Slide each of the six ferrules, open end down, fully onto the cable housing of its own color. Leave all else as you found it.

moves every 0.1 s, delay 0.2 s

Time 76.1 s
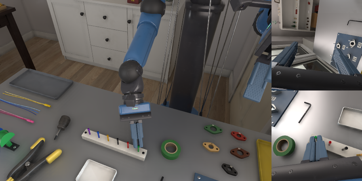C542 R502633330510570429401500485005e518567444 L551554306457558431525582552094e611564403

hold
R499496503
R499489508
R498483513500500500505
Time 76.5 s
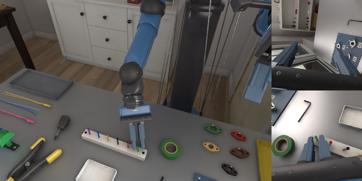C542 R503634330511570430401500485015e518567444 L551554306457558431525581552094e611564403

R497476515
R497471518500500500539 L500500500
R498468520
R498470520500500500540
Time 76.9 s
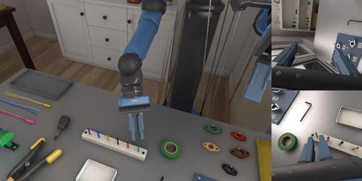C542 R502627335510570430401500485015e520567450 L551554306457558431525582552094e611564403

R498475516500500500540
R498484510500500500540
R499493504500500500527
hold
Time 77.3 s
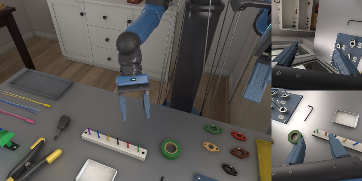C542 R501614343510571430401500485067e523566459 L551554306457558431525582552094e611564403

hold
hold
hold
hold
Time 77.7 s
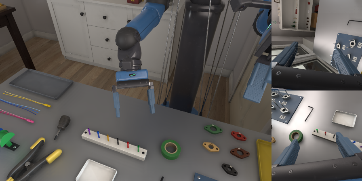C542 R500612344510571430401500485094e524566460 L550554306457558431525581552094e611564403

hold
hold
hold
hold
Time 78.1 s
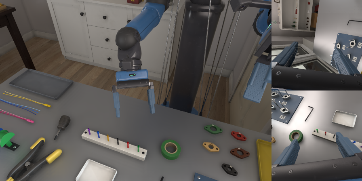C542 R500612344510571430401500485094e524566460 L551554306457558431525582552094e611564403

hold
hold
hold
hold
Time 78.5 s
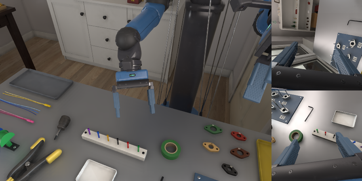C542 R500612344510571430401500485094e524566460 L551554306457558431525581552094e611564403

hold
hold
hold
hold
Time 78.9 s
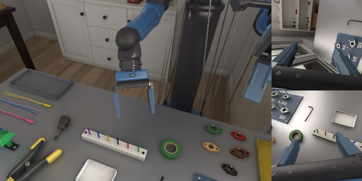C542 R500612344510571430401500485094e524566460 L551554306457558431525582552094e611564403

done
